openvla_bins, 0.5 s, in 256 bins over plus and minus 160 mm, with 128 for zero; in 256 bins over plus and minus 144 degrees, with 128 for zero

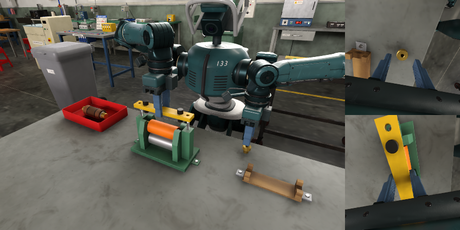R -30 -15 602, 2 87 49, 50 -44 75, 30. L 242 70 637, 2 87 50, 51 -44 74, 46. Base. Camera 1294, -2 -87 -50

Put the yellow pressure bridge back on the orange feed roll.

129 144 136 128 128 128 0 128 128 128 128 128 128 108 128 128 128
